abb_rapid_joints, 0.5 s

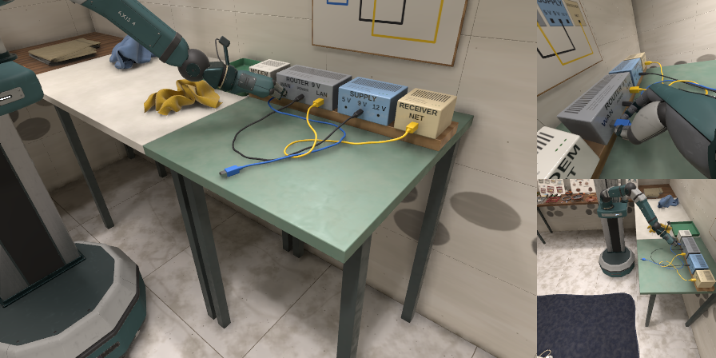R joints -50 64 72 -19 69, 547 639 56, -4 83 -56, 100 3 -2, 3, tips 16 34 124, 16 59 125, 7 45 63. Torso joints 615. Base. Camera 1180 -51 417, -59 58 -56, 73 68 -7
MoveAbsJ [-50.1,64.2,71.9,-18.6,68.8], vmax, fine, tool0;
g_MoveTo 3.5;
Set_thumb [15.8,33.5,123.7];
Set_index [15.9,59.2,125.2];
Set_middle [6.8,44.8,62.9];
Set_torso [615.3];
Set_base [0.0,0.0,0.0];

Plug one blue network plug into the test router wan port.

MoveAbsJ [-50.4,65.8,72.8,-25.8,73.2], vmax, fine, tool0;
g_MoveTo 0.0;
Set_thumb [17.0,45.3,119.9];
Set_index [18.1,46.4,120.3];
Set_middle [6.7,44.8,62.9];
Set_base [-0.1,0.0,0.0];
